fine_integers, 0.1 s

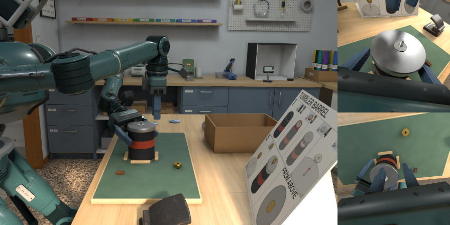R 532 -95 175, -1 0 -100, 11 -99 0, 40. L 485 -56 85, 65 -62 -43, -70 -72 -2, 108. Base. Camera 547 -1036 408, 2 97 -24, 100 -2 1
53211,-9461,17460,-31354,-1755,137,4007,48455,-5554,8510,21924,-9054,13955,10787,0,0,0

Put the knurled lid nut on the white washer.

55966,-11513,14249,-31246,-3197,142,4007,48458,-5569,8479,21923,-9051,13948,10787,-4,-21,-1
